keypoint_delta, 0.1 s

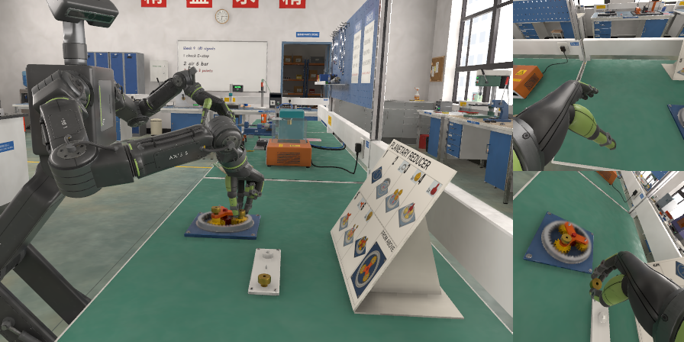R -35 302 1007, 1 100 0, 42 -1 91, 18, tips 15 29 124, 25 61 126, 6 63 125, -10 42 56, -22 42 51. L -140 145 1598, 18 84 -52, -95 1 -32, 96, tips 15 12 123, 21 -106 124, 4 -106 125, -13 -107 122, -28 -104 102. Base. Camera 399, 0 20 98, 100 -2 0

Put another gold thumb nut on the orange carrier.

R483492551514500513484500490t502517495i498488496m499493497r500500500l501499501 L500500500 B500500500
